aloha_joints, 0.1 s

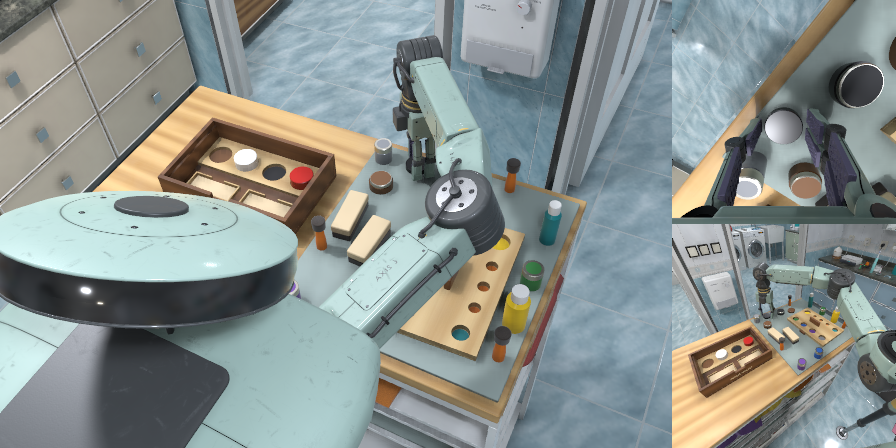R joints 31 108 -97 71 -70 89 88, 838 57 27, 0 0 -100, -75 -66 0, 56. Torso joints 619. Base. Camera -87 -342 997, 55 36 -75, 48 -88 -8
[0.536, 1.892, -1.700, 1.247, -1.227, 1.558, 1.540, 0.47, 0.619, 0.000, 0.000, 0.000]

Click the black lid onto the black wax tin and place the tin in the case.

[0.536, 1.893, -1.700, 1.247, -1.227, 1.558, 1.540, 0.14, 0.619, 0.000, 0.000, 0.000]
